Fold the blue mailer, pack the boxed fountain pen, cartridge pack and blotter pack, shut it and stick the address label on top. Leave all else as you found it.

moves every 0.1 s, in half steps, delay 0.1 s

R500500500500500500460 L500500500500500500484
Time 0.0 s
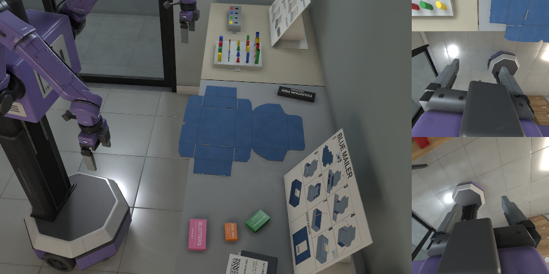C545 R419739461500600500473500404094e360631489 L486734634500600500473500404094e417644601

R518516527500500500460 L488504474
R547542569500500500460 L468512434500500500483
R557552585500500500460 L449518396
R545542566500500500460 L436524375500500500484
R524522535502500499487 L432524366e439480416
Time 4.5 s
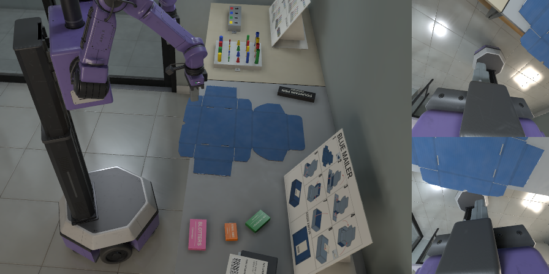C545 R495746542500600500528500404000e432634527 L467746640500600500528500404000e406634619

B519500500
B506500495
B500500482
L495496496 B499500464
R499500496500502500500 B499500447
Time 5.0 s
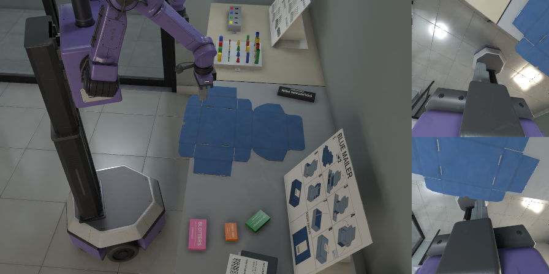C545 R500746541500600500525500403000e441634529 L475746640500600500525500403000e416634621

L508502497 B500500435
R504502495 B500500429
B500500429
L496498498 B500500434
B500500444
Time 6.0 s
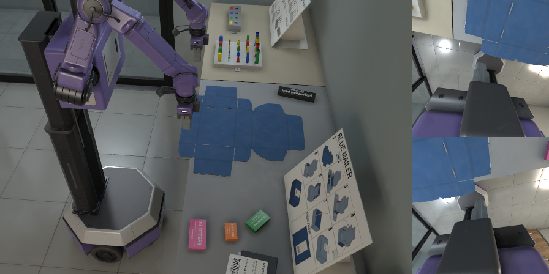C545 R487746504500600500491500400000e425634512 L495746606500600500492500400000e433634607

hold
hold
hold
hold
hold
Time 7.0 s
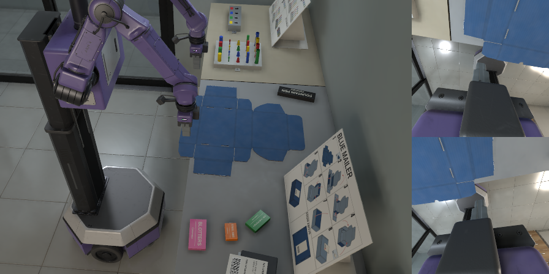C545 R486762505499600500494500400000e437640511 L496762607499600500488500401000e445640607

R493648508499494498500 L502648509500510500500
R492608506 L498610507
R495564504 L498564504500504497500
R498526501 L500526503
hold
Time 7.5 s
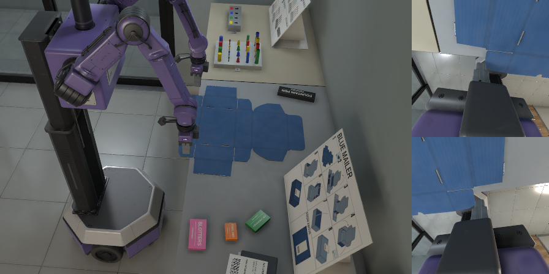C545 R486782506500600500497500400000e450650510 L496782608499600500483500401000e459651608

hold
hold
R500528500 L503530500
R500552500 L503556500
R498564501 L501566502
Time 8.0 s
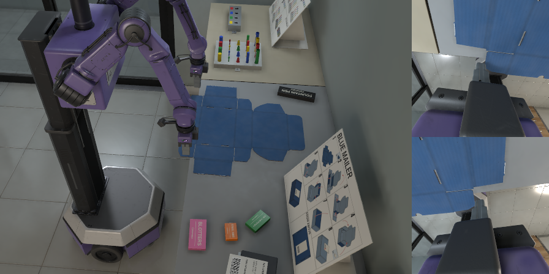C545 R485784506500600500496500400000e451651510 L496784608500600500483500401000e460652608

R501558502 L501560502
R501544502 L501544502
R498534501 L498534501
R499522498 L497522500
R500500500 L500500500500500500510
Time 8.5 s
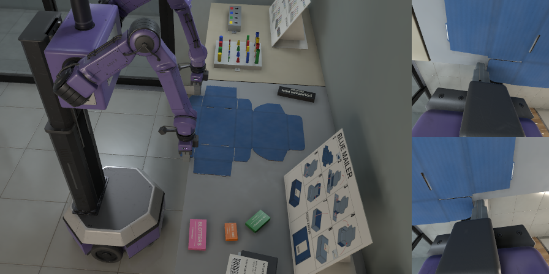C545 R485793506500600500496500400000e457659509 L496793608500600500483500401000e466660609

L500504500500500500505
hold
R500498500
hold
hold
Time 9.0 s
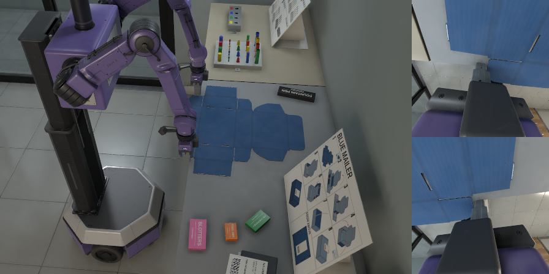C545 R486793506500600500496500400000e457659509 L496793608500600500483500401000e466660609

R498496501 L500498500
R497494500 L499494498
R497500500 L499498498
R497508500 L499508498
R498514501 L500514500
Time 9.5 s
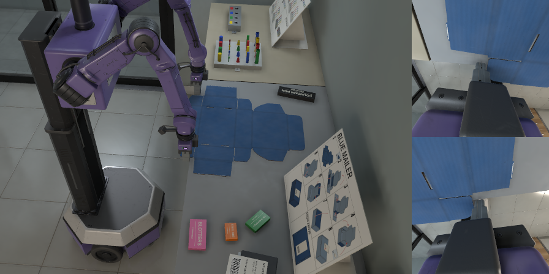C545 R485793506500600500496500400000e456659509 L496793608500600500483500401000e466659609

R500512500
hold
hold
L500510500
hold
Le508506517
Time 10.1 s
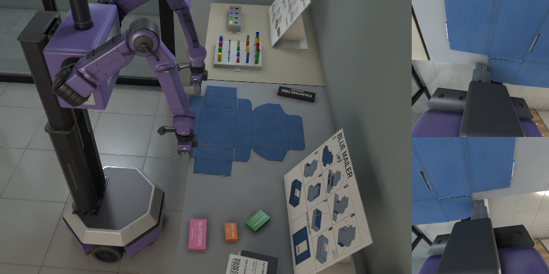C545 R485793506501600500496500400000e457659509 L496793608501600500483500401000e466660609

Le511506532
Le511506542
Le513508543
Le511508544
Le511510544
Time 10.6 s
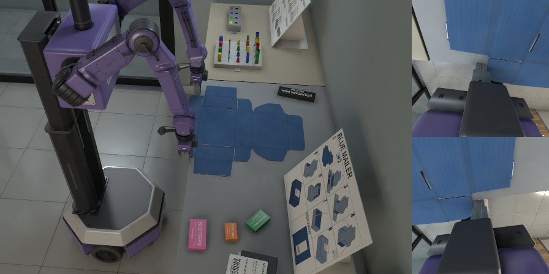C545 R485793506501600500496500400000e457659509 L496793608501600500483500401000e467660614

hold
Re505506484
Re507506472
Re508506464
Re507506462
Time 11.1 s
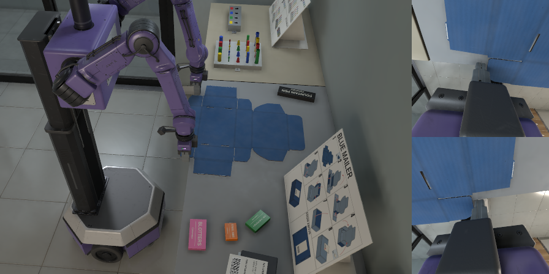C545 R485793506501600500497500400000e457659508 L496793608501600500483500401000e468660619

R502508503 L499508496
R503504510 L499506486
R504502515 L498504481
hold
R504500512502498493500 L499500486498500494500
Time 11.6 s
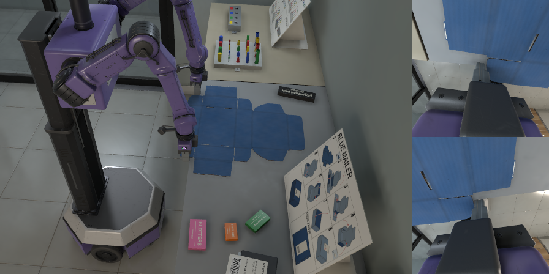C545 R485793507500600499496499400000e457659504 L496793607501600500483500401000e468660618

R502496509500498477500 L501496494496500478500
R503490508501498462500 L501492494492502463500
R500484507500498450500 L500488493491502452500
R499480508501506454500 L497480492491494454500
R496476511499520468500 L494476489495482466500
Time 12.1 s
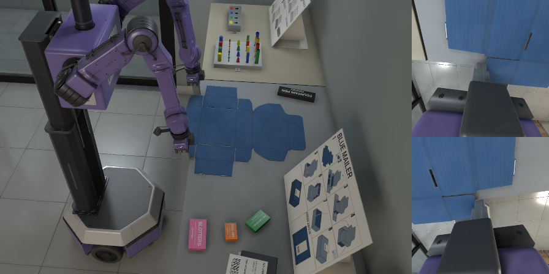C545 R485792507521598499496499400000e455656509 L496792606521598497484501401000e464657608

R498474514508522487500 L495472486489478488500
R502474519524514505500 L497474482477486510500
R503472528542502516500 L498472474461498525500
R507472535558492524500 L498472464447508535500
R508472547563486527500 L498470454443514541500
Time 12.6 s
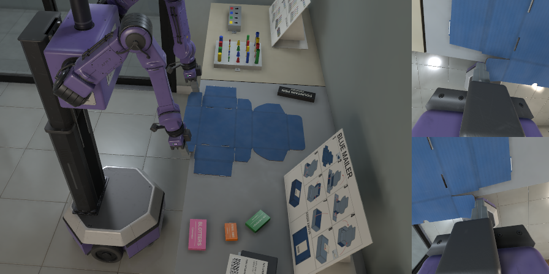C545 R485787509523597507487510401000e452653504 L495787604521597488493489401000e462653615

R511474557563484530500 L499472443444516542500e498592742
R512476566546488528500 L502476433461514535500e501580644
R513476570520492520500 L500478430487508522500
R509480576488496511500 L496482425514504509500
R507492582460498507500 L490492420540500500500
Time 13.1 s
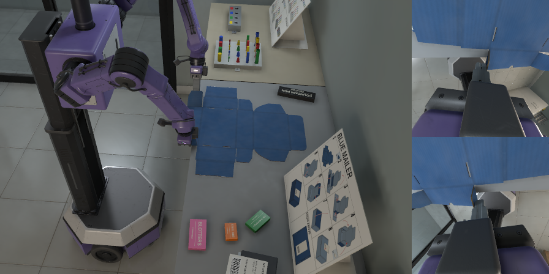C545 R487782521504593537491537408000e450659471 L494782593497593463490463408000e463663652

R506512581445500507500 L490510420556500495500
R508532577439500506500 L491534424561500494500
R505548566448500504500e502528712 L493548435552500493500
R503554550e508544634 L493554450
R501550534483500500500e515542564 L495548466
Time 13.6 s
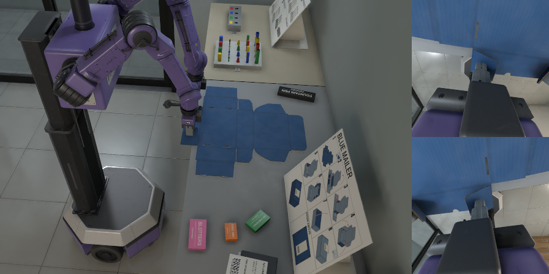C545 R488786535500600505490504401000e453655512 L493786579499600496490496401000e464656612

R502538519e518532521 L496538481
R500526510e514520502 L498526491
Re508510497
R500480507 L500480493500500500500
R502430516 L498430484
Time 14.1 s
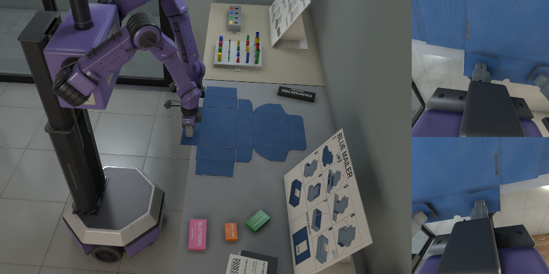C545 R488791538500600499490499401000e456661520 L492791576501600500490500400000e464661600

R514400519 L510400480
R528400511 L526398485
R558432491 L559430498
R599468465 L605468513
R631498434501498502500 L641498537501502502500
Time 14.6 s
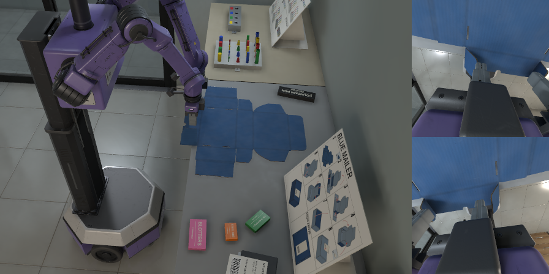C545 R493776540500600500490500401000e450653517 L496776573501600500490500401000e459653604

R641516408501496502500 L657518562501504502500
R634526386500494500500 L654526584500506500500
R623528374499494498500 L646528598499508498500
R617530369499492498500 L641528604499508498500
R617532366 L642530608
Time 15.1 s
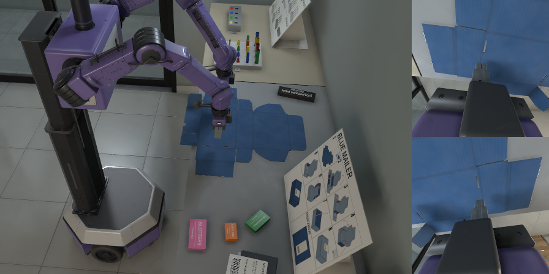C545 R521779519499600500493500400000e462667502 L528780587499600500486499401000e473668616

R608538378499494498500 L630538600502506499500
R588548398499494498500 L607548582
R561556429 L572556556502504499500
R533564460 L541564531
R515556484 L518556514
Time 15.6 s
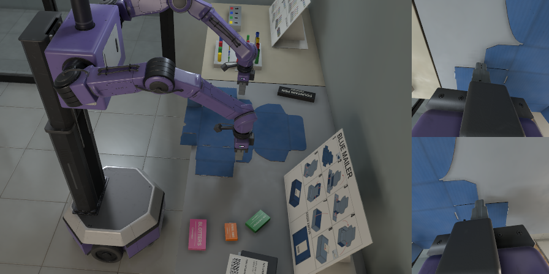C545 R536787502499600500497500400000e468683494 L546787601499600500484500401000e479685622

L508540504
R503520500
hold
hold
hold
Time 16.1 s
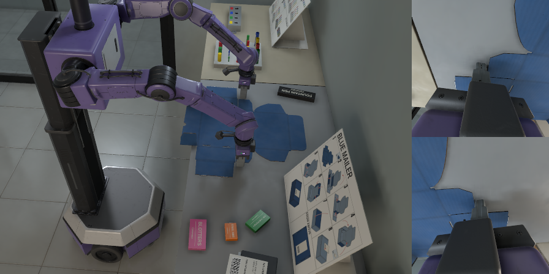C545 R537793500500600500497500400000e469690494 L548793603500600500483500401000e480693621

R502502509 L498504491
R502502516 L499504486
L498504484
R502502513500500497500 L499502486498500497500
R502498506501500484500 L500498490495500484500
R504492505500500467500 L501494492493500468500
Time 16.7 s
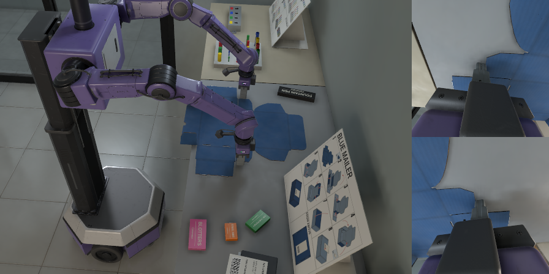C545 R537793502500600499497499400000e469689495 L548793602501600500483501401000e480692621

R504488505501500454500 L501490492492500456500
R502484506500502450500 L498486491491500452500
R497478510498512461500 L494478489492488463500
R495472514502522479500 L490472487493478478500
R496470518516520498500 L492470483483480500500
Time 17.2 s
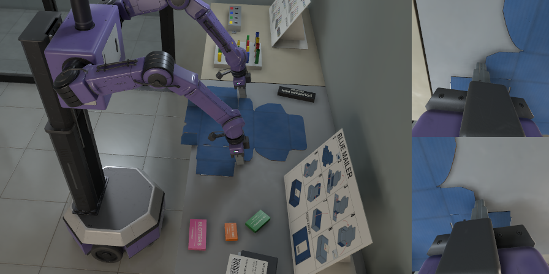C545 R538791502526597498493499400000e466676499 L548791601526597497486501401000e477677619

R500472523534508512500 L495472476469492518500
R503472530551496521500 L499472468454504532500
R507472540562488526500 L499470458445512539500
R508472554564486529500 L499470446443514541500
R509474566557486529500 L496474435450514540500
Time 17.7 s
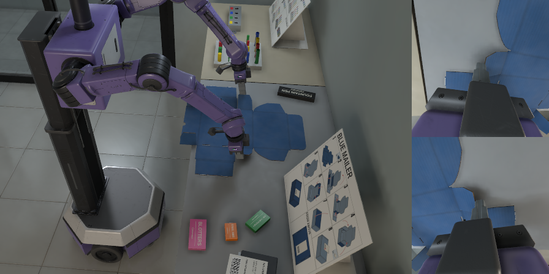C545 R537784506517597519489521403000e465680482 L547785597513597478491479403000e478683634

R511480572532488523500 L496482428472512529500
R513478573504494515500 L496480425498506514500
R507486582472498503500 L490486417528502497500
R504498585450502493500 L487496417547500482500
R505518579438504484500 L488518421558498474500
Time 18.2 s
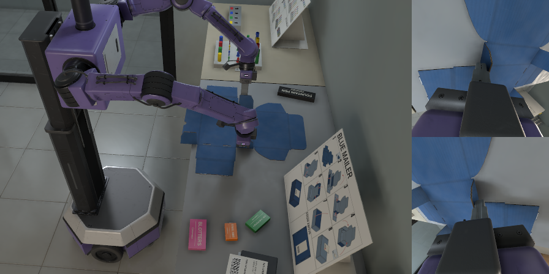C545 R539781518504594533491534406000e467686485 L546782585497594467491466406000e479688630

R507536570438504481500 L494534429556496471500
R508546557455504484500 L496546445542496476500
R506550541 L497548460
R504542525 L499542476
R502532513 L499532486
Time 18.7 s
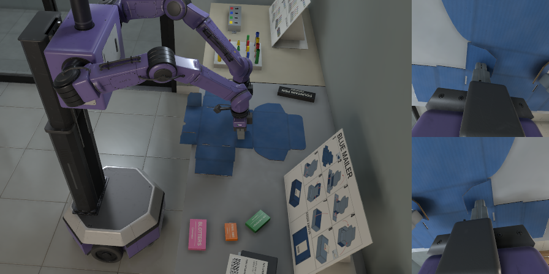C545 R540787531512599500490502401000e468684511 L545787572512599497490498401000e477685605

R501520504499500498500 L501520494
R501500504e502502496 L499502498
R501454512 L499460498e496468511
R498408521 L500414500500502500500
R482396526501500504500 L507382502502508499500
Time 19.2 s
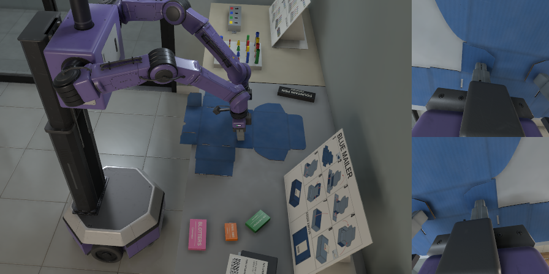C545 R541788534513599499490500401000e467684512 L544789570513599499490500401000e476684604

R454414532502500509500 L509380506505518496506
R415458537500500517500 L520412510511542494500
R389496542502500523510 L535448513514562492505
R391532542501500522508 L549478518518580491500
R407558540500500517538e497500512 L554494519520588490504
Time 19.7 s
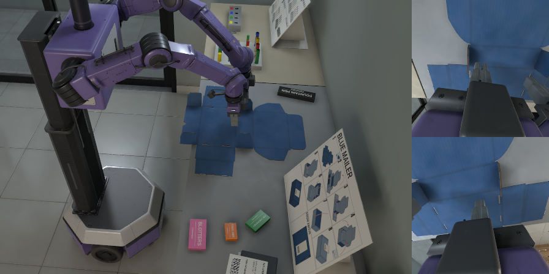C545 R529776540506600500490500401010e463672514 L548771572517599500469506405004e475677607

R431576537e510528513 L556498521522590489500
R450582530e517542502 L553500520522590486500
R470564523 L552502519522590486500
R484538512501500502500 L546510518522592486503
L536522518523592488500
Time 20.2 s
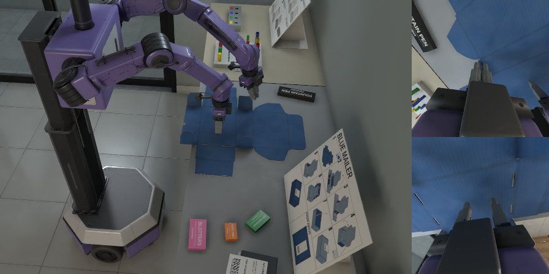C545 R517789546500600499490499401047e465677515 L558770575525597502422521441009e477683611

L523536518522592486503
L512552519520590487500
L502558516520586487500
L500548513516564491500
hold
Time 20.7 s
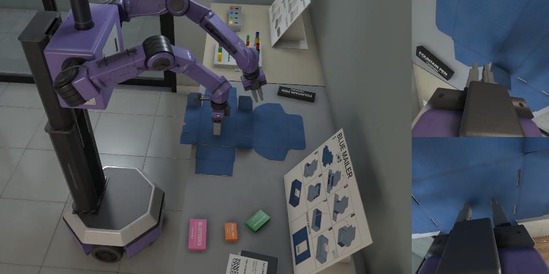C545 R517790547500600500490500401047e465677515 L562777578532595498406532492012e479686615

hold
hold
L499500498500502500500
hold
hold
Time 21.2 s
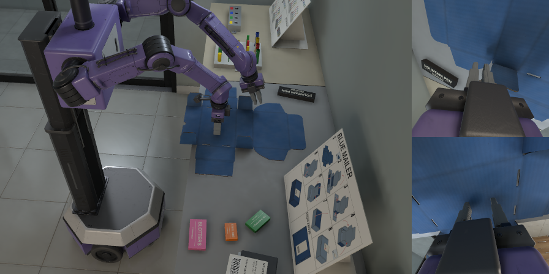C545 R517790547500600500490500401047e465677515 L562781579534594497407534510012e479687616

hold
R504514499500498500540 L492500503500498500500e500496507
R506526498500496500540 L486500505
R506526498500496500530 L481496504500496500500
L481492504
L480486503500498500500
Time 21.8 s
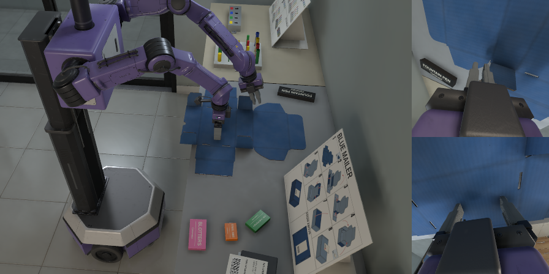C545 R518792547500600500491500400094e466680515 L560781580534594497407534509012e479686617

L478482504500500500500
L472474503499500498500
L465470504500500497500
L458468504500500497500
L451470505
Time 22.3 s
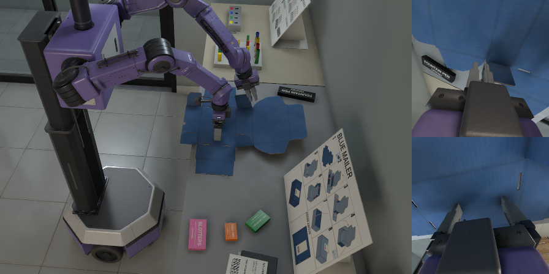C545 R517792547500600500492500400094e466680515 L555776580536593497407536508012e476676619

L445474504500500497500
L441480505
L441488505
L442498506500500500500
L442506506500500500500
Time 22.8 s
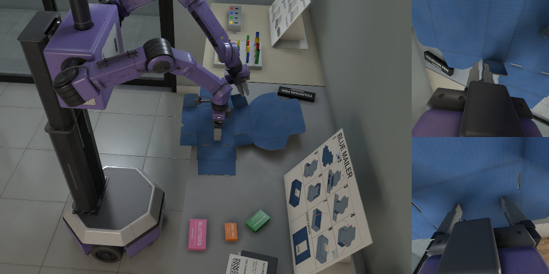C545 R517792547500600500492500400094e466680515 L546771581539592497408539508011e472666618

R502512499 L442514506
L446520505
L452526506501498502500
L459530506
L464534505e492496476
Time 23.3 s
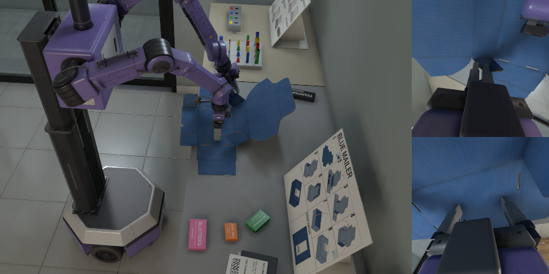C545 R517792547500600500492500400093e466680515 L536770582541591496409541508011e466658614

L466540505500500517500e515516526
L468544507503502530503e536538568
L474544509504508542500e547556589
L483540510507518542523e547566585
L488534514512544536500e538564577
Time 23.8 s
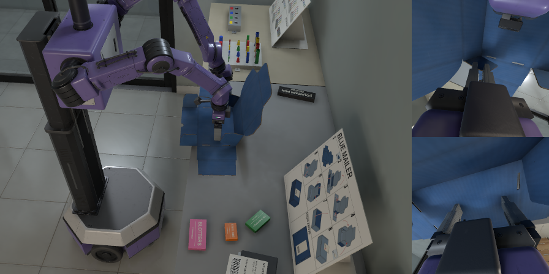C545 R517792547500600500492500400094e466680515 L528773583531595498405531509014e467659619

L484520519513568528517
L484514525514588522500
L484508529512592519500
L484508525508570517500
L485510516505542514500
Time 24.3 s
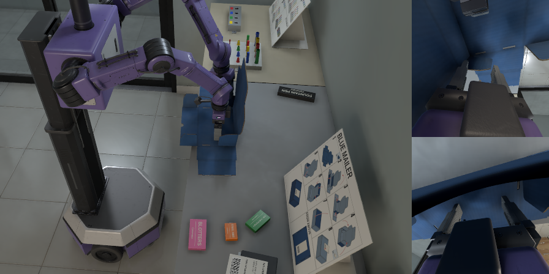C545 R517792547500600500492500400094e466680515 L524776587510599499416509554055e473670634

L489512508
hold
hold
hold
hold
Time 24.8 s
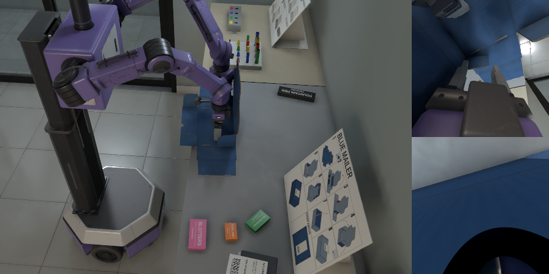C545 R517792547500600500492500400094e466680515 L523777588507600499423506564055e473670636

R472488496500494500500
R446468488500486500479
R438460461501486494500
R451462432499488488486
R469478396500494483500 L497510502
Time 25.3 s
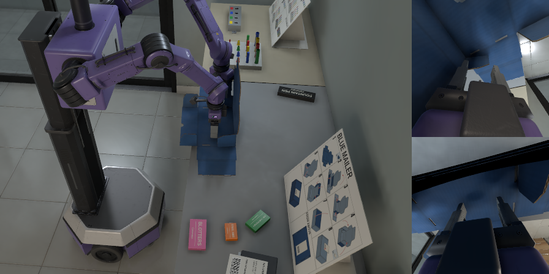C545 R511789544502600500497500400060e462670513 L523777588507600499423506564055e473670636

R478490378499498476486
R476498392499500463500
R471502422499500453500
R473500458499500458500
hold
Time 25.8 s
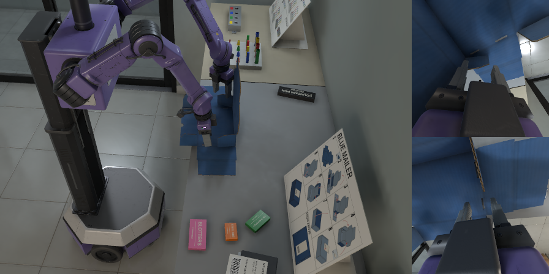C545 R506787526519598500499500400046e457660512 L523777588507600499423506564055e473670636

Re490494523
hold
hold
R502502499e507500480
Re508500471
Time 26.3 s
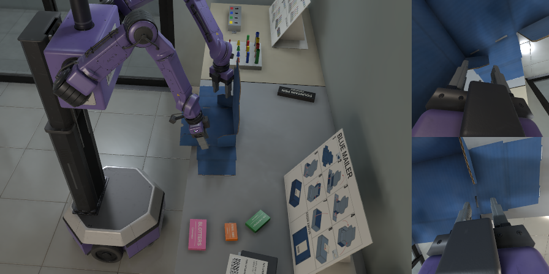C545 R504787523530595500499500400046e454658518 L523777588507600499423506564055e473670636

Re511500459
Re513502445
Re518506421
Re522514396
Re522526373
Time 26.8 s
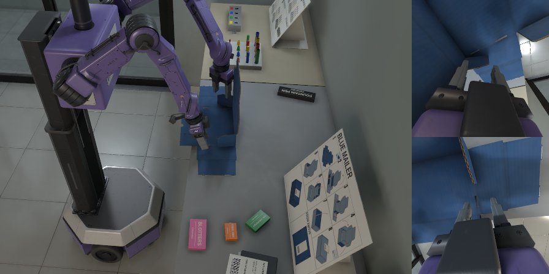C545 R504787523530595499499500400046e456658511 L523777588507600499423506564055e473670636

Re521540362
R503500500e516554358
Re510568360
Re503580368
Re497590377
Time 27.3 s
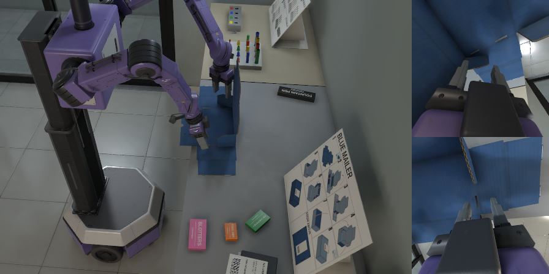C545 R504787524530595500499500400046e460668481 L523777588507600499423506564055e473670636

R502500499500500500496e491596389
R492502496500500483500e486584408
R474506495499500458500e485574431
R454506499498500431500e487580442
R439504506499500408500e497604460
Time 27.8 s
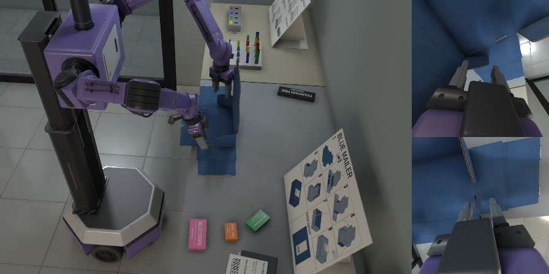C545 R503787523536593499499499400042e458681465 L523777588507600499423506564055e473670636

R430498513502498393500e504640479 Le505508496
R422490516504498382500e503680498
R417486520508496384500
R432484519507496412500
R454488515505496446460
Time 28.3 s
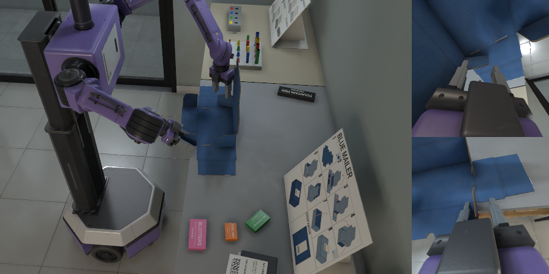C545 R491788523585553497498497400042e458707460 L523777588507600499423506564055e473670636

R477494510501498474460
R491500504500498490472
hold
R500502500500500503500
R504496499499500516500
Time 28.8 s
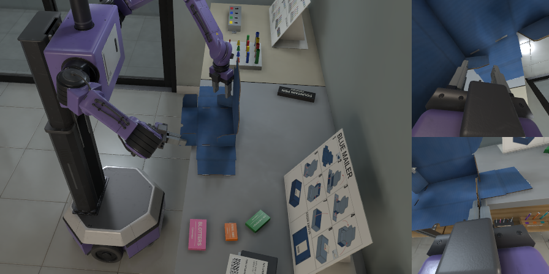C545 R485786525595531499499500400006e456720461 L523777588507600499423506564055e473670636

R509490498500500533500
R519482498501500557500
R526478498499500578500
R532474499499500596500
R536474501501500607500e475328484
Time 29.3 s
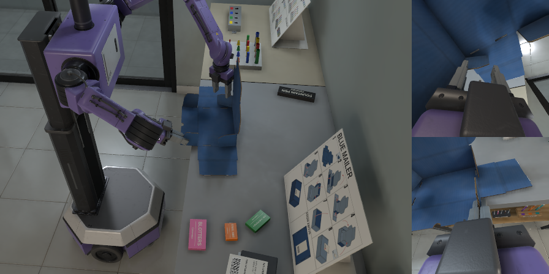C545 R488784524582557498499499400006e457699459 L523777588507600499423506564055e473670636

R539474505503500610500e477360502
R544476512506502608500e488404514
R549478515510502606500e506460525
R555486516510504603500e529512538
R554496515510502603500e547546555
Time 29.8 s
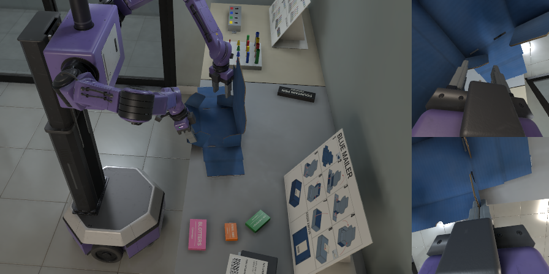C545 R494781522531595495499495400006e455682460 L523777588508600500423506564055e473670636

R547506512508502604500e561570581
R537514512509502586500e557572582 L496506498500488513500
R525520514508502557500e538552564 L486502498500466527500
Re521534537 L478498491501440534523
R502524509 L476498485504420532500
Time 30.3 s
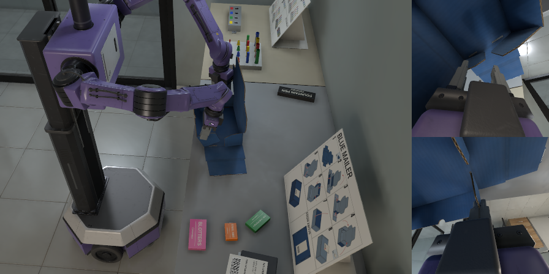C545 R502779523472596498499498400005e464690472 L521776588503600500420503560055e473671635

L482502476507412522500
L491506472507414512500
L496510475506432498500
L496514485502456486500
L496516495501478482492
